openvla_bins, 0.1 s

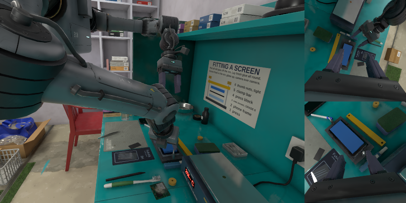R 57 164 625, 16 58 80, 94 15 -30, 58. L 73 -50 655, 1 98 -18, -90 -7 -43, 60. Base. Camera 1185, 4 -95 -31

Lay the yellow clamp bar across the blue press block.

126 134 110 129 155 134 140 135 145 137 128 132 123 145 128 128 128
